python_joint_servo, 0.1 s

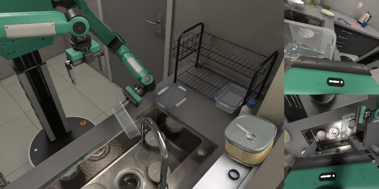R joints 111 5 -103 83 -68 82 -106, 573 80 432, 0 0 -100, 0 100 0, 110. L joints 15 33 -19 81 108 -82 98, 529 212 119, -6 -95 -31, -99 1 16, 7. Torso joints 810. Camera 1232 -196 963, -57 46 -68, 64 76 -2
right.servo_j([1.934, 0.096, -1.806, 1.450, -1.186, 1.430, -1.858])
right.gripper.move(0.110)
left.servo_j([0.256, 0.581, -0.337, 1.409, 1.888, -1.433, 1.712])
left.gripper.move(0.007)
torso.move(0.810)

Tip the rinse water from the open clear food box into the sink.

left.servo_j([0.262, 0.539, -0.294, 1.281, 2.015, -1.528, 1.631])
left.gripper.move(0.000)
